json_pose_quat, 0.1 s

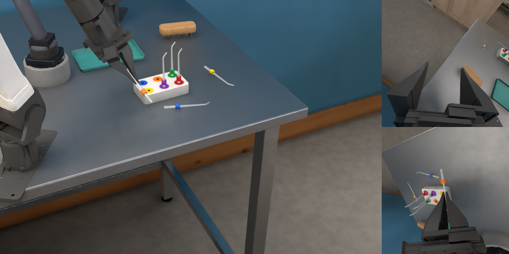R 233 -110 81, 39 14 -91, -74 -54 -40, 3. L 302 359 122, 68 -42 -60, -49 -87 5, 75. Camera 480 -1009 644, -12 80 -60, 99 14 0
{"right": {"position": [0.233, -0.110, 0.081], "rotation": [0.156, -0.867, 0.451, -0.144], "gripper": 0.003}, "left": {"position": [0.302, 0.359, 0.122], "rotation": [0.137, 0.867, -0.215, 0.428], "gripper": 0.075}}

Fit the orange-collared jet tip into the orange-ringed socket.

{"right": {"position": [0.235, -0.102, 0.088], "rotation": [0.188, -0.840, 0.495, -0.114], "gripper": 0.000}}
